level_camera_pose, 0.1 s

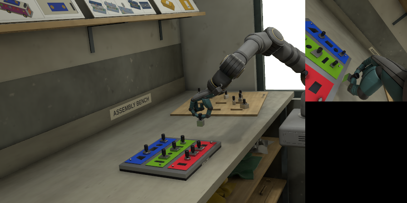R 130 331 1195, -7 99 8, -78 -11 61, 3, tips 15 27 91, 15 48 92, 6 38 52. Base. Camera 433, -2 21 98, 99 10 0
R532583549493599508422489561003t500500500i500500500m500500500 B500500500

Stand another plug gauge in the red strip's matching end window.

R532589536492599507421490560000t501506497i502494498m500500501
